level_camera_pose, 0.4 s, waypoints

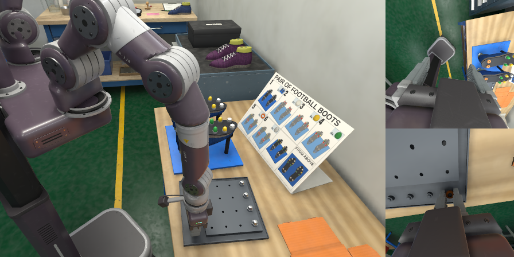R 25 698 402, 0 100 0, 19 0 -98, 20. L -284 333 983, 0 100 0, 99 0 -16, 94. Base. Camera 724, 2 62 79, 100 -3 0
R506674351500600500519500402020 L429583496500600500599500484094 B500500500

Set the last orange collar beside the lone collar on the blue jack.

R506662353500600500519500402000
